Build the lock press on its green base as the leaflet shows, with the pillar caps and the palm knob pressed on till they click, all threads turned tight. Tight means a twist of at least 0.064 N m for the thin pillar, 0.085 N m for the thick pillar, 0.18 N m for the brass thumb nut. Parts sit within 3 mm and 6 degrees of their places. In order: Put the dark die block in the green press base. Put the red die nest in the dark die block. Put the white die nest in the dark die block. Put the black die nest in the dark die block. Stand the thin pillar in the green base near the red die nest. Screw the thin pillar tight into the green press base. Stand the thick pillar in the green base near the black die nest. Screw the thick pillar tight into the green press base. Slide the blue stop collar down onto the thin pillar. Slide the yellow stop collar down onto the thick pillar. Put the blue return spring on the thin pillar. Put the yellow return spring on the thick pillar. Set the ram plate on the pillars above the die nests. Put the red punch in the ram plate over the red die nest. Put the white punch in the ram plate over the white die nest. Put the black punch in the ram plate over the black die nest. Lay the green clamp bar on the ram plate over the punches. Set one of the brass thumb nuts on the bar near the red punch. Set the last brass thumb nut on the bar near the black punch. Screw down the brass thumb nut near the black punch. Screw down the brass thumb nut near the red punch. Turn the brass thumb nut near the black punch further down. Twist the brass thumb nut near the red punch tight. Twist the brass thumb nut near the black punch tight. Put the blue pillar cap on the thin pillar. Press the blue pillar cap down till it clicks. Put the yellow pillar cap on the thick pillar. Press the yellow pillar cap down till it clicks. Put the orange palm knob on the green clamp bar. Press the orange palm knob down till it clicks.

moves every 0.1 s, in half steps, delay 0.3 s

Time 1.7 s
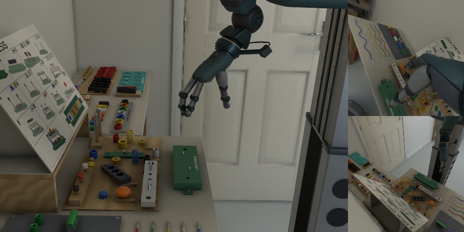C522 R519586475500600500413500451096t515488623i521606624m504606625e505455471

hold
B499500498
B498500492
B496500483
B493500473
R499500502 B491500464
B489500457
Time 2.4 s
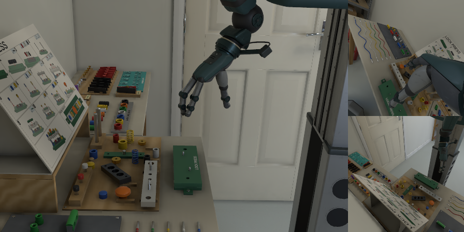C522 R519586475500600500412500452096t515488623i521606624m504606625e505455472

B487501450
B485501443
B483501437
B482501432
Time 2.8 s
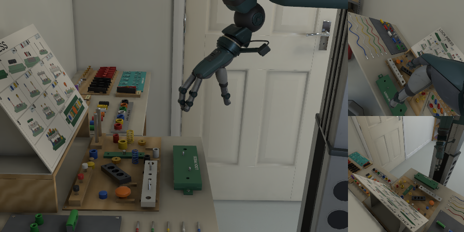C522 R519586483500600500407500462096t515488623i521606624m504606625e505455480

B481501426
B480502422
R499500502 B479502419
B478502418
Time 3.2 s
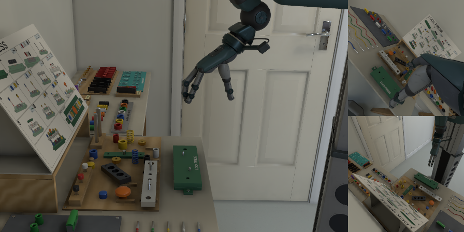C522 R522586496500600500402500480096t515488623i521606624m504606625e508455495

B478502417
B478502416
B478502416
B478502418
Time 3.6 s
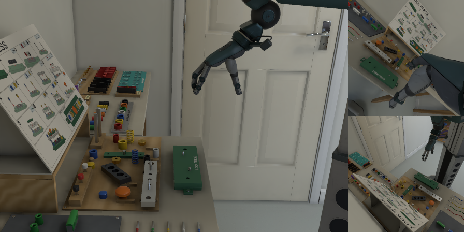C522 R530586511500600500400500504096t515488623i521606624m504606625e515455513

B479502420
B480502423
B481502428
B482502433
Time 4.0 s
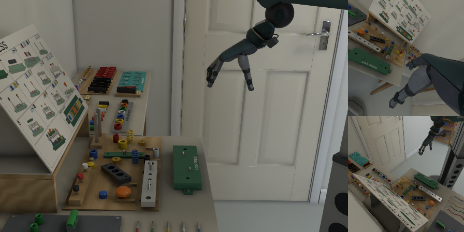C522 R541586524500600500404500529096t515488623i521606624m504606625e527455530

B484501438
B486501445
B487501451
R500500500 B489501457
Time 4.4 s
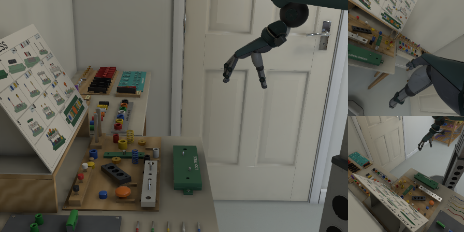C522 R551586532500600500411500546096t515488623i521606624m504606625e541455542

B491501465
B494501474
B496501483
R498500499 B498501491
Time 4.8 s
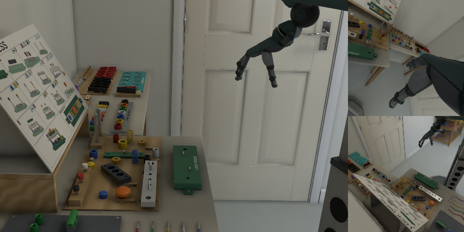C522 R561586537500600500420500560096t515488623i521606624m504606625e552455548

hold
hold
hold
R479490506500496500500 B500500500
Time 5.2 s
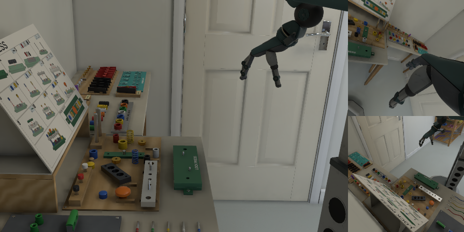C522 R564586538500600499423500563096t515488623i521606624m504606625e556455550

R454480514500492500500
R432470518501490502500
R418462517501488502500
R410456515501486502500
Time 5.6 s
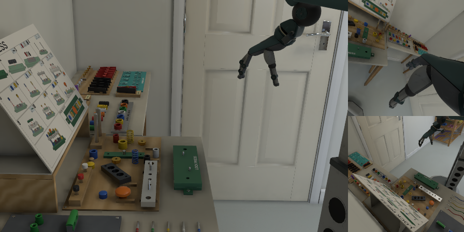C522 R561584539500600500421500562096t515488623i521606624m504606625e556454549

R407454510501486502500
R408454500501486502500
R409452490501484502500
R414450479501482502500
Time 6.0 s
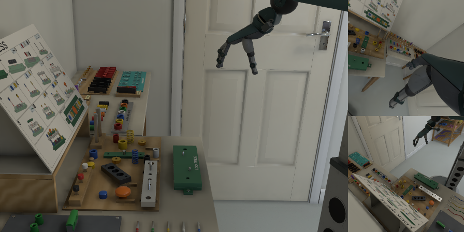C522 R544576543498600501416498555096t515488623i521606624m504606625e556439540

R417448469501482504500
R423446457501482504500
R432446447501480504500
R443448433503478505500
